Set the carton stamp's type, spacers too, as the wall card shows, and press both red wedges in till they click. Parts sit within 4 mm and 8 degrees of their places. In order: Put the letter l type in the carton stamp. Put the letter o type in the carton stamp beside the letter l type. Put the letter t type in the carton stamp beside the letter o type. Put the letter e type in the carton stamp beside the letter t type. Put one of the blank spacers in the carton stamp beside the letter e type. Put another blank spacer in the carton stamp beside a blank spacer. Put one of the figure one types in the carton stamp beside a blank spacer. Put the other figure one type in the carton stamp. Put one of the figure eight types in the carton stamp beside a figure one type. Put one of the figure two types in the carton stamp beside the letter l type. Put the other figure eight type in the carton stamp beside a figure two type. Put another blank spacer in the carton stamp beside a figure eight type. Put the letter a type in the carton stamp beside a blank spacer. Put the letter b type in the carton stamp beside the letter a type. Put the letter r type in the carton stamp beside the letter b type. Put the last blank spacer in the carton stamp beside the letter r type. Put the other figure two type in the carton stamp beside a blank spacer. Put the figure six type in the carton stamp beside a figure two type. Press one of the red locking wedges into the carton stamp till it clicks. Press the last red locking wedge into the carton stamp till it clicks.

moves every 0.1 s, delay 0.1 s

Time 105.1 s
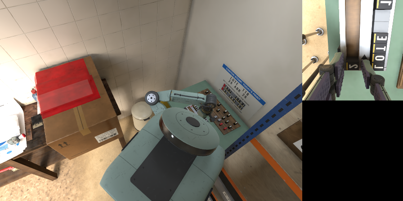C555 R592768393500600500589500545030e505725410

R508489529
R512495543
R514498551500501500500
R515500556e514506511
R516502557e516504511
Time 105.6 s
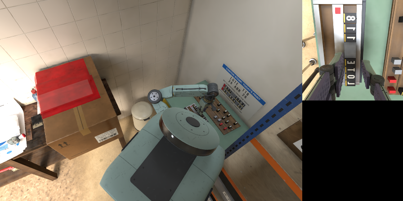C555 R598764413500600499589501545030e510725413

R516506557e518504511
R516511556
R515517554501501499500
R514521552
R514524551e520512511
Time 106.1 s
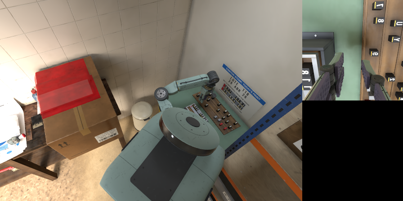C555 R606769442500600498590501544030e520730420

R514526550502501500500
R511529540
R508532528
R505528515
R502521505
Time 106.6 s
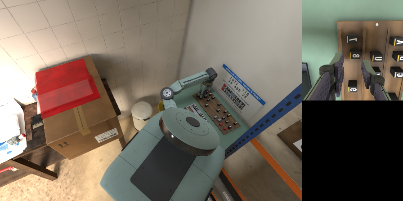C555 R611784463500600499590501543030e530737426

R501511500
hold
hold
hold
R500503500e498498499
R501507501
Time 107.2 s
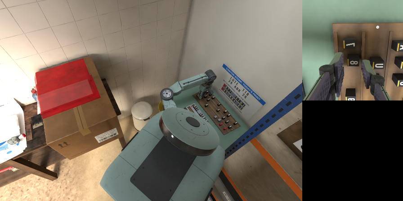C555 R612788463500600500590500543030e530741426

R501509501
R500509500
R500507500
R500504500500500500487
R500502500
